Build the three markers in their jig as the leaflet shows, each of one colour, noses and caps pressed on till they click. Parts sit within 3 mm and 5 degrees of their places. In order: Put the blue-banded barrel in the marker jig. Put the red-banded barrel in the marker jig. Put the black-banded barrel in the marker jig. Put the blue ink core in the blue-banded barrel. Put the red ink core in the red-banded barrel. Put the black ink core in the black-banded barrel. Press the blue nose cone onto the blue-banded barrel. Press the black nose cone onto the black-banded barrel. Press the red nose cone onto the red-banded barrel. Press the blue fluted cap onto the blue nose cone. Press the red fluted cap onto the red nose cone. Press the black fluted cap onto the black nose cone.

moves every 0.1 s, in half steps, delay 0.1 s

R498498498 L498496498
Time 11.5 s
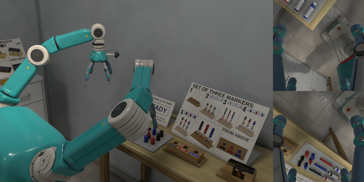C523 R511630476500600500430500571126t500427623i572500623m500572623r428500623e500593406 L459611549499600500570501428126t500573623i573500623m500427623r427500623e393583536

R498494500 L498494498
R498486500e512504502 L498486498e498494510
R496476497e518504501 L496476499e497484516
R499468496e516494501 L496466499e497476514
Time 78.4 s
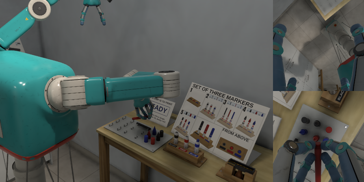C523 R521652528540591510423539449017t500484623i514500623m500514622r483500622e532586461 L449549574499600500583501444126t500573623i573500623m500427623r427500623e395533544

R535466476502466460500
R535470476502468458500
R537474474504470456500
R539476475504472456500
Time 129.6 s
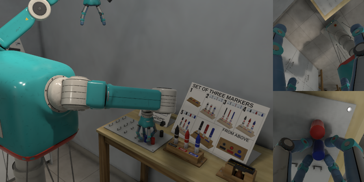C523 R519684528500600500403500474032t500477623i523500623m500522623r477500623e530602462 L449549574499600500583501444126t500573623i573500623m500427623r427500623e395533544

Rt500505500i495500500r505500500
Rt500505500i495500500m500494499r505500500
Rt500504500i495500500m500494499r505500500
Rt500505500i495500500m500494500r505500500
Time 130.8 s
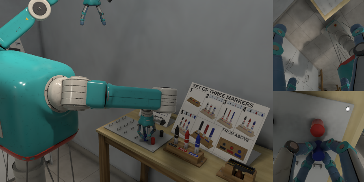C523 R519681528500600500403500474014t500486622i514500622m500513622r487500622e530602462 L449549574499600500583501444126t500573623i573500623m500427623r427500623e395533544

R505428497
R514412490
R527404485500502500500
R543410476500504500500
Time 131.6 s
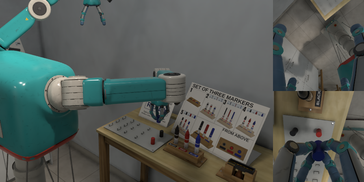C523 R535649520500600500402500479014t500486622i514500622m500513622r487500622e535584449 L449549574499600500583501444126t500573623i573500623m500427623r427500623e395533544

R587470451500510500500
R589478450498510500500
R589488448498510500500
R589494448500508498500
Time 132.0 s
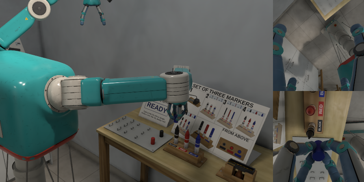C523 R554644509500600500401500487014t500486622i514500622m500513622r487500622e535580440 L449549574499600500583501444126t500573623i573500623m500427623r427500623e395533544

R587502449500508498500
R573508457
R555512468500502500500
R537512476
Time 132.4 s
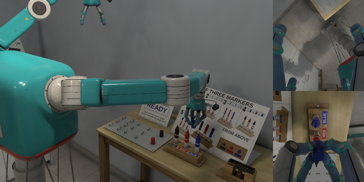C523 R572645499500600500400500491014t500486622i514500622m500513622r487500622e535581437 L449549573499600500583501444126t500573623i573500623m500427623r427500623e395533544

R523510484
R510504492
hold
hold
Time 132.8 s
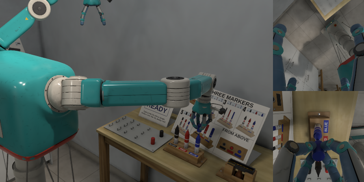C523 R577647497500600500400500491014t500486622i514500622m500513622r487500622e535583438 L449549574499600500583501444126t500573623i573500623m500427623r427500623e395533544

R500506500498500498500e500496508
R502516502496500497500
R500522502
R498526500498500500500
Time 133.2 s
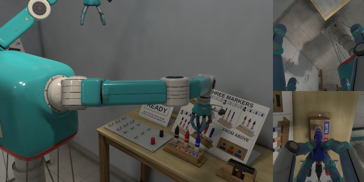C523 R577650497501600499400501491014t500486622i514500622m500513622r487500622e535583439 L449549574499600500583501444126t500573623i573500623m500427623r427500623e395533544

R498524498
R498522498
R500518500
R500514500
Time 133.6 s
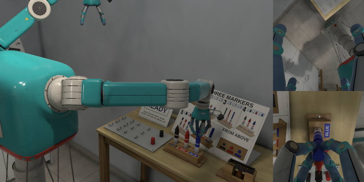C523 R577656497501600498400501491014t500486622i514500622m500513622r487500622e535586440 L449549574499600500583501444126t500573623i573500623m500427623r427500623e395533544

R498512498
R498512498
R498518498
R500520498
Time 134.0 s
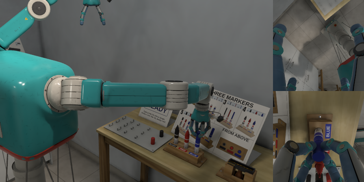C523 R577658497501600498400501491014t500486622i514500622m500513622r487500622e535587441 L449549573500600500583501444126t500573623i573500623m500427623r427500623e395533544

R501520496
R499518496
R499508496
R499496496
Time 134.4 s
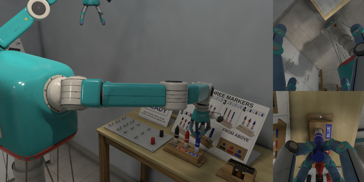C523 R577658497502600498400501492014t500486622i514500622m500513622r487500622e535588441 L449549573500600500583501444126t500573623i573500623m500427623r427500623e395533544

R498490498
R498484498
hold
hold
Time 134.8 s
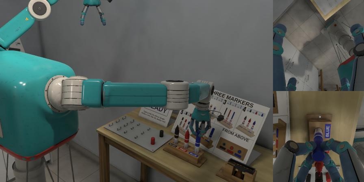C523 R577656497501600498400501491014t500486622i514500622m500513622r487500622e535587440 L449549574499600500583501444126t500573623i573500623m500427623r427500623e395533544

R500496500
hold
hold
hold
R498502498t500512494i483500491m500482491r517500491
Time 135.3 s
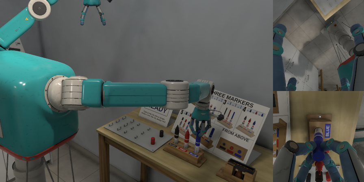C523 R577656497501600498400501491014t500486622i514500622m500513622r487500622e535587440 L449549574499600500583501444126t500573623i573500623m500427623r427500623e395533544

R498506498t500501499i498500499m500498499r502500499
R498506500t500499500i501500500m500501500r499500500
Rt500498500i502500500m500502500r498500500
R500498498t500497499i503500499m500503499r497500499
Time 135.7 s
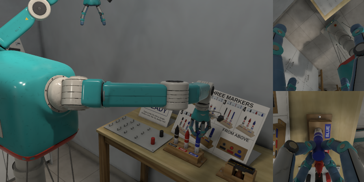C523 R577657497501600498400501491017t500484623i516500623m500515623r485500623e535587440 L449549574499600500583501444126t500573623i573500623m500427623r427500623e395533544

R500496498t500495500i505500500m500506500r495500500
R498480498t500494500i505500500m500507500r494500500
R496460501t500496501r495500501
R484442507
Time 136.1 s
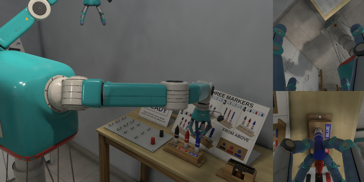C523 R577656497501600498400501491027t500479623i520500623m500520623r481500622e535587440 L449549574499600500583501444126t500573623i573500623m500427623r427500623e395533544

R466436516
R437456533i501500500e498472498
R409484550502500500500e499482506
R398508556
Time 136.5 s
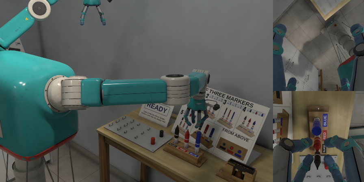C523 R569645501501600498400501491032t500477623i522500623m500523623r478500623e535581439 L449549573499600500583501444126t500573623i573500623m500427623r427500623e395533544

R398524554
R401538552502500502500
R403548551
R410560548502500500500e495528546
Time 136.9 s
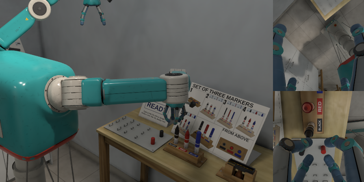C523 R547650513501600499400501491032t500477623i523500623m500523623r478500623e535583444 L449549574499600500583501444126t500573623i573500623m500427623r427500623e395533544

R418568544
R441566532502500500500
R462562517
R482546507
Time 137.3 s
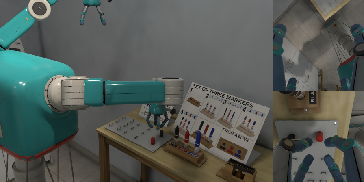C523 R530664523501600500400500492032t500477623i523500623m500523623r478500623e534590453 L449549574499600500583501444126t500573623i573500623m500427623r427500623e395533544

R491530502
R496514499
R498504498
hold
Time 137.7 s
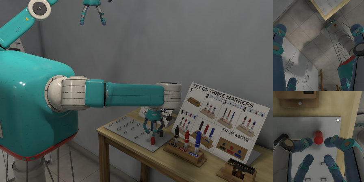C523 R528672524500600500400500492032t500477623i523500623m500523623r478500623e533595456 L449549574499600500583501444126t500573623i573500623m500427623r427500623e395533544

hold
R500512498
R500530498
R498538498
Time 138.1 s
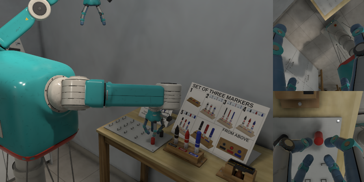C523 R528674524500600500400500492032t500477623i523500623m500523623r478500623e533595456 L449549574499600500583501444126t500573623i573500623m500427623r427500623e395533544

R498538498
R498530500
R500520498
R498508498
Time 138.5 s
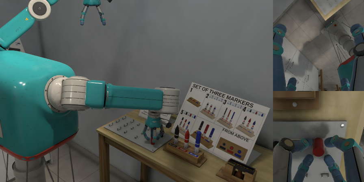C523 R528682524500600500400500492032t500477623i523500623m500523623r478500623e532600457 L449549574499600500583501444126t500573623i573500623m500427623r427500623e395533544

hold
hold
hold
Rt500505500i496500500m500496500r504500500
hold
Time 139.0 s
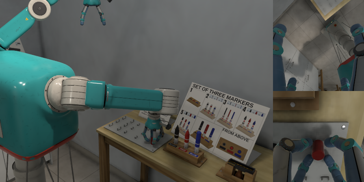C523 R528684524500600500400500492032t500477623i523500623m500523623r478500623e532601457 L449549574499600500583501444126t500573623i573500623m500427623r427500623e395533544

Rt500505500i496500500m500496500r504500500
Rt500505500i496500500m500495500r505500500
Rt500505500i496500500
Rt500505500i496500500m500495500r505500500
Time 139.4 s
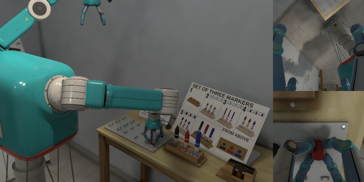C523 R528684524500600500400500492021t500484623i518500623m500518623r483500623e532601457 L449549574499600500583501444126t500573623i573500623m500427623r427500623e395533544

Rt500505500i496500500m500495500r505500500
Rt500500499i498500500m500500499r501500500
Rt500509495i488500494m500488494r512500494
Rt500517489i477500486m500476485r523500485
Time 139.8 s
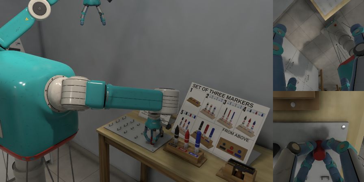C523 R528683524500600500400500492018t500485624i516500624m500517624r485500624e532601457 L449549574499600500583501444126t500573623i573500623m500427623r427500623e395533544

Rt500523485i470500478m500469478r530500477
Rt500521486i472500480m500470479r529500479
R500488500
R500474500m500471480r528500480
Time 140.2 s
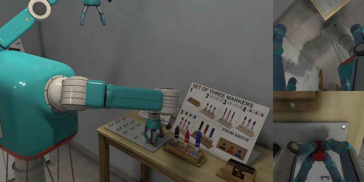C523 R528683524500600500400500492014t500488622i514500622m500515622r487500622e532601457 L449549574499600500583501444126t500573623i573500623m500427623r427500623e395533544

R500452500
R500434498e508460491
R507416495
R514402490
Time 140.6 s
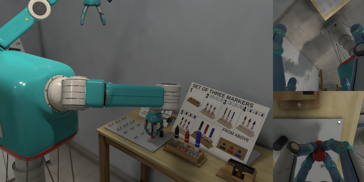C523 R528672524500600500400500492014t500488622i514500622m500515622r487500622e533596456 L449549574499600500583501444126t500573623i573500623m500427623r427500623e395533544

R527398485
R545404478
R563418469
R578436462
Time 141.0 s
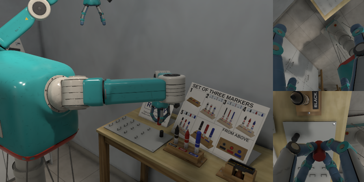C523 R536652520501600500400501491014t500488622i514500622m500515622r487500622e534585450 L449549574499600500583501444126t500573623i573500623m500427623r427500623e395533544

R587456457
R592476454e501486474
R585496457
R572508465
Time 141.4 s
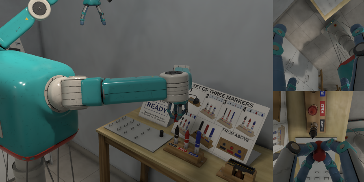C523 R555644511500600500400500492014t500488622i514500622m500515622r487500622e535580442 L449549574499600500583501444126t500573623i573500623m500427623r427500623e395533544

R550514473
R532512484
R516510491
R507504495
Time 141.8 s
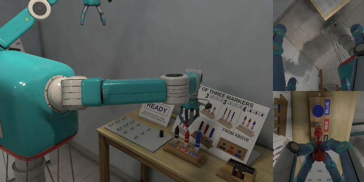C523 R566647506500600500400500491014t500488622i514500622m500515622r487500622e535582441 L449549574499600500583501444126t500573623i573500623m500427623r427500623e395533544

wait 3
R498496500
hold
R498496500
hold
R498496500
hold
